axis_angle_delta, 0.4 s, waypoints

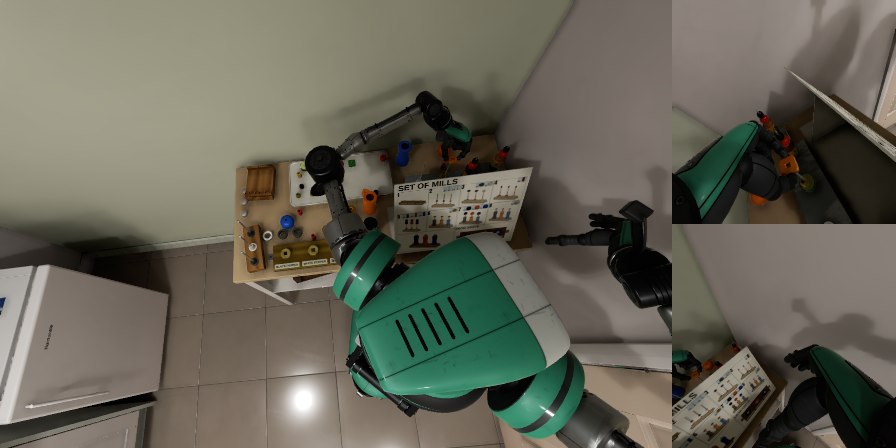R 328 -108 439, 16 52 -84, 87 -47 -13, 96, tips 15 -12 123, 21 106 124, 4 106 125, -13 107 122, -28 104 102. L 518 203 202, -17 -13 -98, -63 78 1, 12, tips 15 -28 125, 15 -66 125, 6 -43 68, -10 -41 61, -21 -40 55. Base. Camera -104 110 1070, 24 28 -93, 59 -80 -9

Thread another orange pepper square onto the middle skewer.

right position: 0.0 0.0 0.0; thumb: 0.0 0.0 0.0
left position: 0.0 0.1 -0.4; rotation: 0.24 0.96 0.16 0.1; gripper: 0.0; thumb: 0.0 -0.8 -0.2; index: 0.1 0.8 -0.2; middle: 0.0 -0.1 -0.4; ring: 0.0 -0.2 -0.3; little: 0.0 -0.1 -0.3
base: 0.0 0.0 0.0
